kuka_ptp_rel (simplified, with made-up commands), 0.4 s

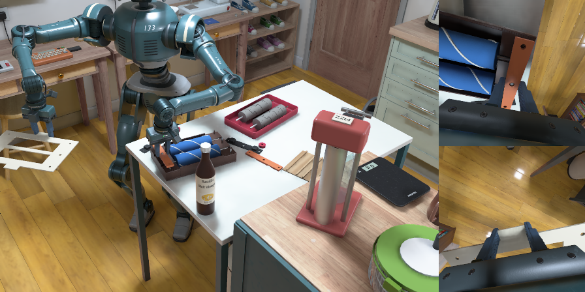R joints 95 36 -107 79 -83 77 -141, 546 -210 108, 1 1 -100, -5 100 1, 49. L joints 65 47 -68 90 -96 94 83, 473 238 74, -14 -13 -98, 69 -73 0, 27. Torso joints 404. Base. Camera 1785 827 1099, -79 -22 -57, -28 96 2

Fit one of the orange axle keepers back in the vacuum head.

R: PTP_REL {A1 -0.02, A2 -0.04, A3 0.00, A4 -0.08, A5 0.02, A6 0.01, A7 -0.04}
R: GRIP(39.1)
L: PTP_REL {A1 -0.46, A2 -0.27, A3 -0.23, A4 -0.64, A5 -0.41, A6 -0.60, A7 -0.43}
L: GRIP(0.0)
